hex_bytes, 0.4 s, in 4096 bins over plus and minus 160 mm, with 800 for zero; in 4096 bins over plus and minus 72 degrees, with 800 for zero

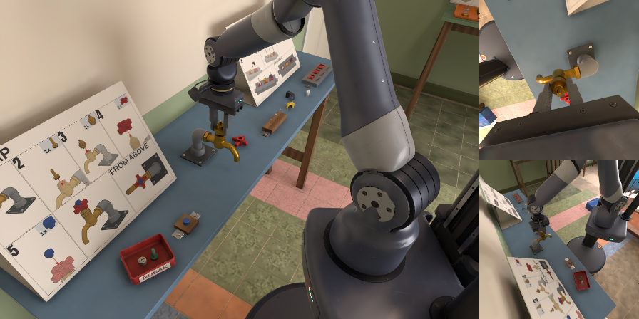R -22 553 753, -1 100 -1, -86 0 50, 30. Camera 686, 4 66 75, 100 -6 0

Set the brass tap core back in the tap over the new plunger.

8048078257F87F87F2FFF
